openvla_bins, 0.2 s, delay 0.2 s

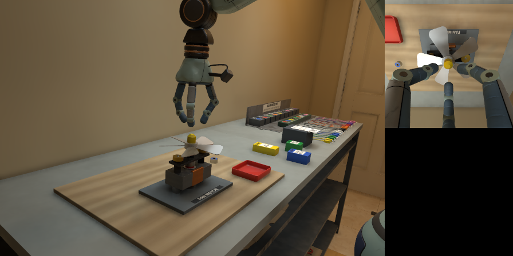R 0 -23 711, -6 97 24, -92 4 -38, 38, tips 0 -30 146, 22 12 146, -22 12 146. Base. Camera 353, 7 -97 -24

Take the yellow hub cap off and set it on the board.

127 142 132 128 128 128 35 128 127 129 130 130 129 126 130 129 128 128 128
